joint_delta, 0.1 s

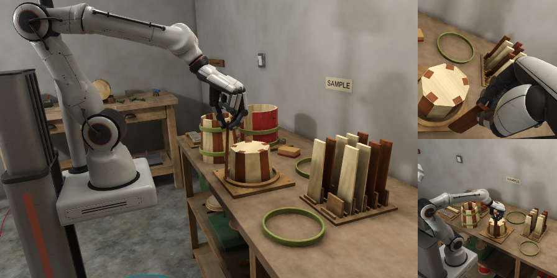R joints 14 -28 135 -23 46 6, 440 -100 245, -4 1 -100, 90 -43 -4, 4, tips 22 55 176, 34 80 178, 9 81 178, -14 61 80, -31 59 72. Torso joints 493. Base. Camera 126 -1004 494, 25 92 -30, 96 -29 -8

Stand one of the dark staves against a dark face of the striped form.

R439476516433536599496t502513496i499494498m500494497r500500500l501500500
